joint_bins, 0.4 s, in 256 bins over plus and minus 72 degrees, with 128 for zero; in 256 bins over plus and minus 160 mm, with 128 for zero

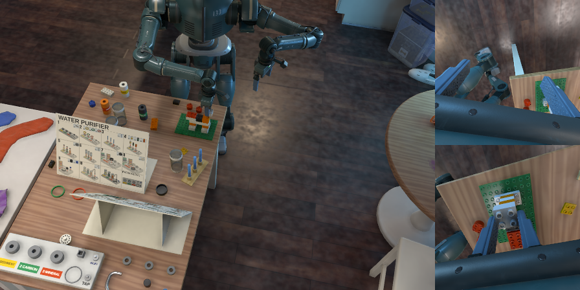R joints 85 9 -92 85 -95 87 0, 450 29 141, 1 -1 -100, 97 -23 1, 31. L joints 72 68 -57 127 94 -107 -66, 347 278 242, 0 0 -100, 82 -57 0, 110. Torso joints 379. Base. Camera 1677 15 1567, -58 3 -81, 0 100 4

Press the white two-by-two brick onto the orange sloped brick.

128 127 128 127 128 128 128 0 128 128 128 128 128 128 128 255 128 128 128 128
